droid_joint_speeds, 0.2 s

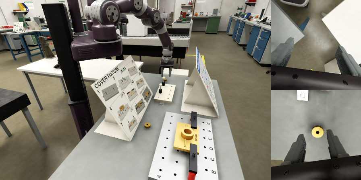R joints -24 77 26 40 0 38 -41, 509 12 50, -1 -1 -100, -91 42 1, 48. L joints 33 9 14 133 -1 24 -32, 277 333 334, -1 0 -100, -1 100 0, 94. Torso joints 928. Base. Camera -58 -899 521, 28 82 -49, 94 -34 -4

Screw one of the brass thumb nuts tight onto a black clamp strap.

[-0.02, 0.39, -0.11, -0.23, 0.01, -0.09, 0.02, 0.49, 0.00, 0.00, 0.00, 0.01, 0.00, 0.00, 0.00, 0.00, 0.000, 0.000, 0.000, 0.00]
